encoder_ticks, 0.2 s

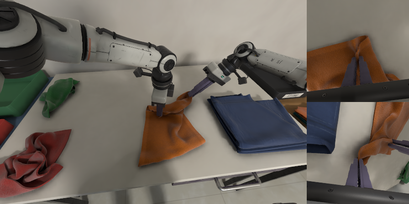R joints 82 48 -88 65 -57 73 0, 572 -240 866, 4 60 -80, -17 79 58, 3. L joints 108 -9 -123 69 119 -64 140, 489 -71 851, 5 -1 -100, 96 -28 5, 9. Torso joints 314. Base. Head -6 47. Camera 150 -8 1283, 68 -7 -73, -10 -100 0
2976,2599,1050,2786,1395,2876,2050,3,3275,1949,651,2830,3404,1317,3639,9,314,0,0,2048,1983,2582

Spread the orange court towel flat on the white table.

3003,2629,1048,2832,1392,2866,2154,1,3307,1970,669,2855,3398,1313,3634,8,314,0,0,2048,1983,2581
